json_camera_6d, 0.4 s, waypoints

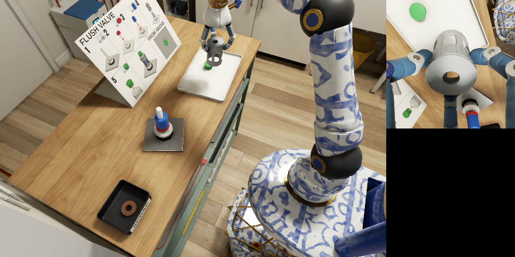R 78 -298 866, 3 54 84, 16 83 -53, 51, tips 0 -32 146, 29 17 146, -30 17 146. Base. Camera 761, -3 -54 -84
{"arm": {"position": [0.078, -0.298, 0.866], "rotation": [0.986, -0.150, 0.066, 0.162, 0.830, -0.534], "gripper": 0.051, "thumb": [0.000, -0.032, 0.146], "index": [0.029, 0.017, 0.146], "middle": [-0.030, 0.017, 0.146]}, "base": [0.000, 0.000, 0.000]}

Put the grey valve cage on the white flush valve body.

{"arm": {"position": [-0.006, -0.225, 0.772], "rotation": [0.816, -0.499, 0.291, 0.577, 0.682, -0.450], "gripper": 0.036, "thumb": [0.000, -0.009, 0.137], "index": [0.000, 0.001, 0.132], "middle": [0.001, 0.000, 0.131]}, "base": [0.000, 0.000, 0.000]}
